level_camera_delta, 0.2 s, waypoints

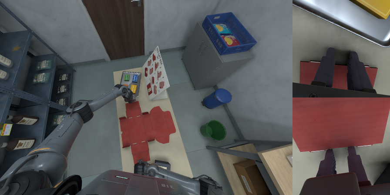R -28 904 -215, 4 99 -10, 96 -1 29, 24. L -143 903 318, 0 99 11, 99 -2 15, 24. Base. Head 9 69. Camera 918, 0 93 36, 100 0 0

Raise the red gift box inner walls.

R497497502505498486501 L498499497501502486501 B500500500 E500500
